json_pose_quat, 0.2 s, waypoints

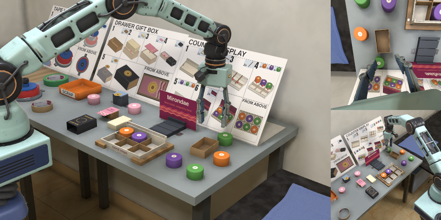R 660 -167 93, 0 0 -100, -34 94 0, 64. Base. Camera -462 -1049 739, 66 64 -40, 70 -71 0
{"arm": {"position": [0.660, -0.167, 0.093], "rotation": [0.001, 0.172, -0.985, 0.001], "gripper": 0.064}, "base": [0.000, 0.000, 0.000]}

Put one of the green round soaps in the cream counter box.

{"arm": {"position": [0.681, -0.195, 0.086], "rotation": [-0.001, 0.223, -0.975, 0.005]}}
